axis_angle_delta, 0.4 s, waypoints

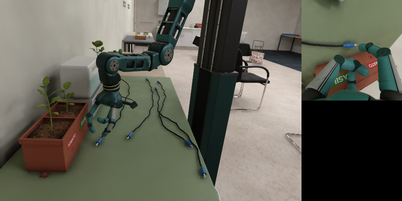R 494 220 45, 35 36 -87, 60 62 50, 39, tips 0 30 107, 24 14 152, -23 13 152. Base. Camera 569 896 434, -33 -87 -37, -94 34 5

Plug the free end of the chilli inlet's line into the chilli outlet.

position: -0.1 -0.4 -3.3; rotation: -0.01 0.02 -1.00 2.2; thumb: 0.0 0.0 0.0; index: -0.1 0.0 0.0; middle: 0.0 0.0 0.0
base: 0.0 0.0 0.0
